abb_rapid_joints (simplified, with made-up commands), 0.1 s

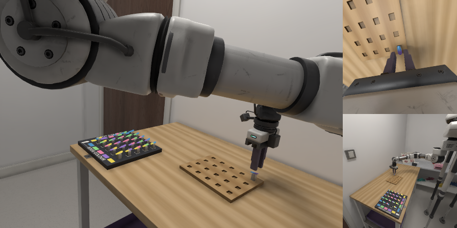R joints 45 83 -98 90 -97 82 -43, 792 4 65, 0 -1 -100, 100 -2 0, 22. Torso joints 689. Base. Camera 163 -272 382, 64 72 -27, 76 -64 9
MoveAbsJ [44.7,83.5,-98.2,89.7,-96.9,81.9,-42.7], v10, fine, tool0;
g_MoveTo 21.6;
Set_torso [689.4];
Set_base [0.0,0.0,0.0];

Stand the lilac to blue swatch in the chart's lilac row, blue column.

MoveAbsJ [44.6,83.4,-98.4,89.8,-97.1,81.7,-42.6], v20, fine, tool0;
Set_base [-0.1,-0.2,0.0];
